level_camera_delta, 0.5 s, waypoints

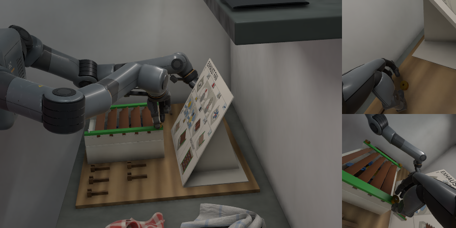R -74 600 1509, 3 99 13, 9 -13 99, 24, tips 17 25 124, 25 66 125, 6 66 125, -13 40 67. L 95 707 1841, 0 100 0, -96 0 29, 22, tips 17 -19 108, 26 -73 109, 6 -44 75, -13 -40 67. Base. Camera 741, -2 36 93, 100 5 0

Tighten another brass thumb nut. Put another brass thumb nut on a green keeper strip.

R499508501501470500496t500503499i500499500m500498500r500500500 L500501500500500500501t500501500i500500500m500500499r500500500 B500500500
